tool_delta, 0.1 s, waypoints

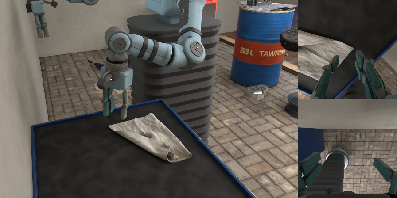R -489 329 1259, 0 100 0, -37 0 93, 120. L -110 442 747, -9 100 4, -90 -10 43, 41. Camera 1456, -1 47 88, 100 2 0

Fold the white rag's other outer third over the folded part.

R501500501500500500500 L514498525510501489478
